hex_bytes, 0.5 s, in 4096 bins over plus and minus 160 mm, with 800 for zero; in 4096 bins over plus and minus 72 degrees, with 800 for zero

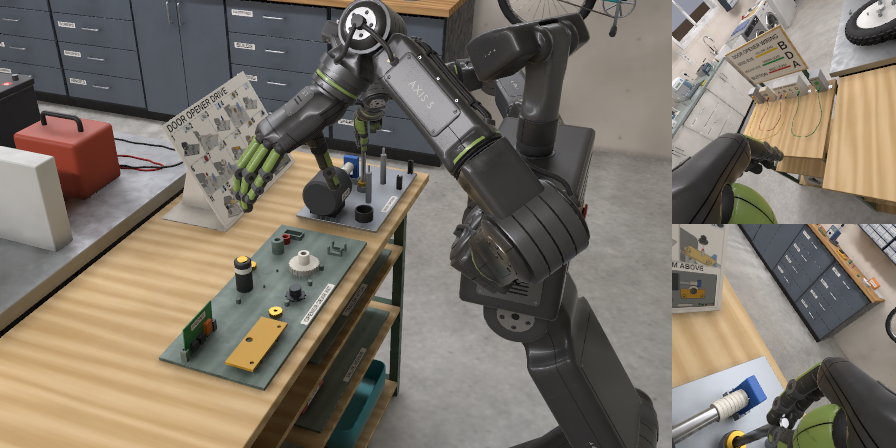R 62 794 1739, 3 100 4, -13 -3 99, 0, tips 15 40 124, 24 53 125, 5 56 126, -10 43 56, -22 42 51. L -65 432 818, 0 100 -1, 95 0 30, 96, tips 15 12 123, 21 -106 124, 4 -106 125, -13 -107 122, -28 -104 102. Base. Camera 939, -1 51 86, 100 1 0

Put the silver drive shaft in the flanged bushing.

8077F9895800800800FFF800800800807810803800800800800800800800800800800800800800800800000800800800800800800800800800800800800800800800800800800
